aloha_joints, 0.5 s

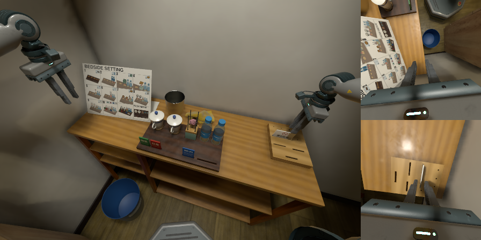R joints 92 76 -105 91 -90 77 -53, 534 -592 107, 0 0 -100, 93 -36 0, 24. L joints 95 56 -83 90 92 -101 103, 632 415 277, 0 0 -100, -93 36 0, 30. Torso joints 735. Base. Camera 134 -6 658, 67 -5 -74, -7 -100 0
[1.649, 0.974, -1.450, 1.569, 1.613, -1.755, 1.803, 0.23, 1.599, 1.325, -1.828, 1.596, -1.570, 1.336, -0.930, 0.19, 0.735, 0.000, 0.000, 0.000]

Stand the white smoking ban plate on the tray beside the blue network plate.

[1.648, 0.975, -1.451, 1.570, 1.612, -1.753, 1.803, 0.23, 1.537, 1.284, -1.853, 1.586, -1.586, 1.251, -0.894, 0.19, 0.736, 0.000, 0.000, 0.000]
